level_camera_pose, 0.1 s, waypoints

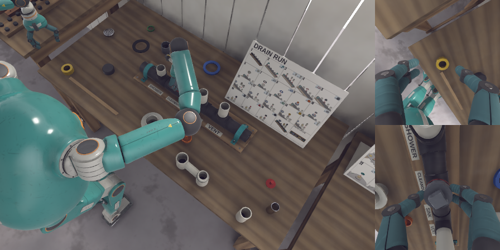R -29 1000 716, 0 100 1, 68 -1 73, 47, tips 0 -32 145, 12 31 146, -12 32 146. L -643 938 905, 1 100 0, 93 -1 37, 71, tips 0 45 145, 12 -44 146, -12 -44 147. Base. Camera 1101, 0 89 45, 100 -1 0
R493750429500600501568499573047t500500500i500500500m500500500 L339735476501600500593499537071t500500500i500500500m500500500 B500500500

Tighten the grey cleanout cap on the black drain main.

R494750429500600501599500516033t500526491i500480495m500478494 L339735476501600500593500538072
